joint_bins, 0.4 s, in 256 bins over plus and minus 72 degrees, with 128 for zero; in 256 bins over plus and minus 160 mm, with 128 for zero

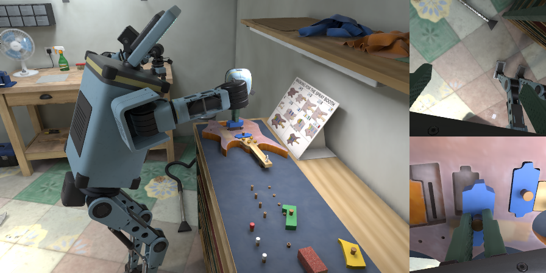R joints 122 15 -101 74 100 -85 59, 568 -69 119, -1 -1 -100, -2 -100 1, 13. L joints 135 83 -96 121 -80 101 -142, 375 415 190, 1 0 -100, -2 -100 0, 110. Torso joints 435. Base. Camera -233 -1136 711, 45 77 -46, 86 -51 -2

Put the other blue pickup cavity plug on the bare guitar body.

124 122 128 120 126 130 124 1 128 128 128 128 128 128 128 255 128 128 128 128
